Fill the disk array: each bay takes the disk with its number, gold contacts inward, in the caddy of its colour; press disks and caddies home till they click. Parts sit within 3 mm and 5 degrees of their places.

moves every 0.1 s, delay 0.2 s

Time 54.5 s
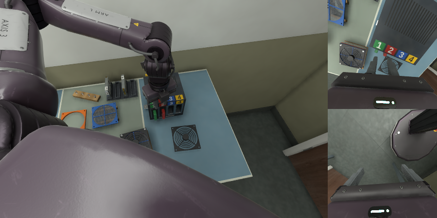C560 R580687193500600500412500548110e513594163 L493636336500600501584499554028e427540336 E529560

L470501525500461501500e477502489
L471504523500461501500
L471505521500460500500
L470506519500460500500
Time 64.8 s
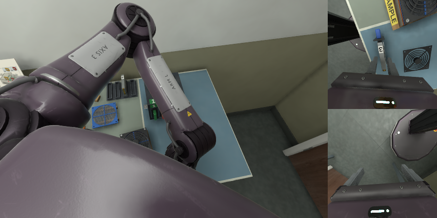C560 R580687193500600500412500548110e512594163 L509656275500600500524500597028e480556335 E529560

L499497500501545500500
L499497500501545500500
L499497499500545500500e508485496
L499497499500545500500
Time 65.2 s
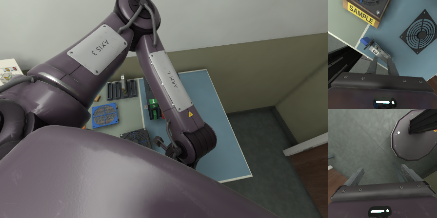C560 R580687193500600500412500548110e512594163 L509654275500600501580500560028e483550333 E529560

L499497499500545500500
L499497499500545500500
L499497499500545500500e507485495
L499497499500545500500
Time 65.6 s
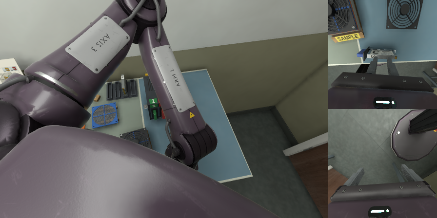C560 R580687193500600500412500548110e512594163 L509653275500600501600500495028e486544332 E529560

L499497498500545500500
L499497497500545500500
L498497499500546500500e506485493
L498497501500544500500
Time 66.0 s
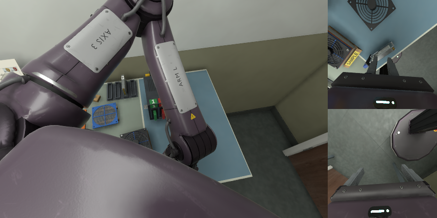C560 R580688193500600500412500548110e512594163 L509653274500600501580500440028e489539329 E529560

L499497501500536500500
L499498501500527500500
L499499501500515500500
hold
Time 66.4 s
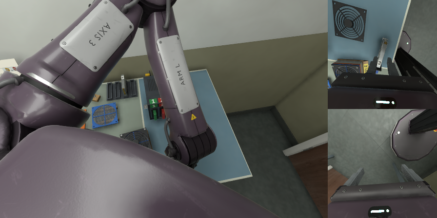C560 R580687193500600500412500548110e512594163 L509651274500600500520500402028e491532327 E529560

hold
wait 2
L498500500
L497500500
hold
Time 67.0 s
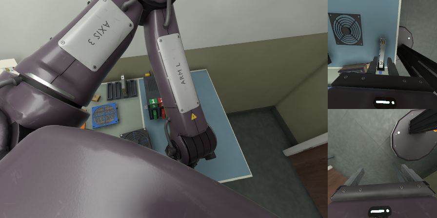C560 R580687193500600500412500548110e512594163 L509651275500600500507500400028e491531326 E529560

hold
L499500500
hold
L499505500
L499513500
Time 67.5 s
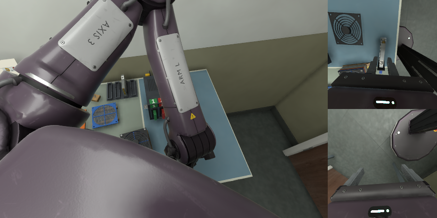C560 R580687193500600500412500548110e512594163 L509651275500600500507500400028e490532327 E529560

L500520500
L499526500
L499526500e508519498
L499523500e507517497
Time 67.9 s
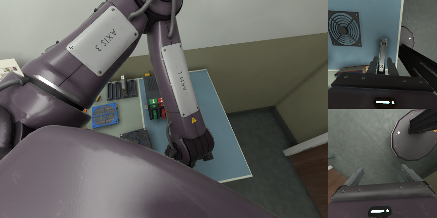C560 R580687193500600500412500548110e512594163 L509658275500600500507500400028e492536327 E529560

L499515499e505511498
L499506499
hold
hold
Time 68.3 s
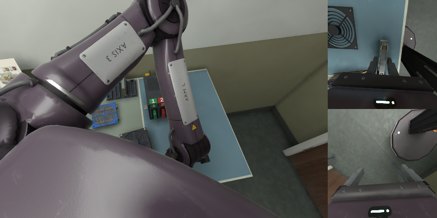C560 R580687193500600500412500548110e512594163 L509666275500600500507500400028e495543326 E529560

L499499500500500500472
hold
hold
hold
hold
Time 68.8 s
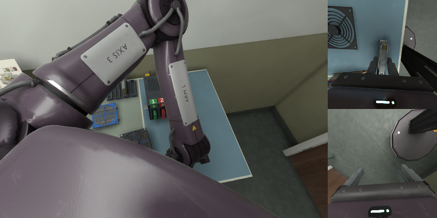C560 R580687193500600500412500548110e512594163 L509666275500600500507500400028e495544326 E529560

hold
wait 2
L498488500
L498474502
L499461508
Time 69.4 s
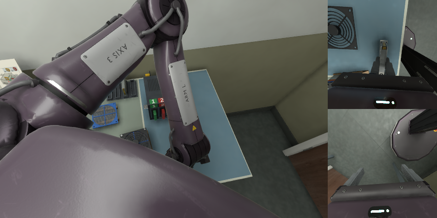C560 R580687193500600500412500548110e512594163 L509666275500600500507500400014e495544326 E529560

L500454516500498500500
L500458525500487500500
L500467532500474499500
L501478536500466499500e459483509
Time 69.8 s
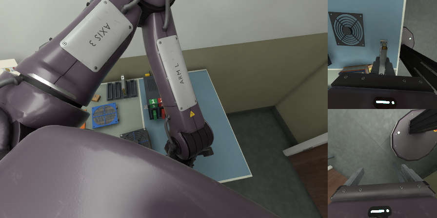C560 R580687193500600500412500548110e512594163 L509651279500600500508500400014e487531328 E529560

L501486536500462500500e465491507
L501491535500459500500e469498507
L501494534500458500500e472502507
L501498534500459500500e477505506
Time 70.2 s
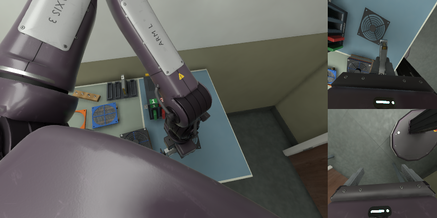C560 R580687193500600500412500548110e513594163 L510640294501600500554500416014e470522333 E529560

L500501534500459500500e480508505
L499506535500459500500
L499513534500461500500e482527509
L498526527501468500500e483543512
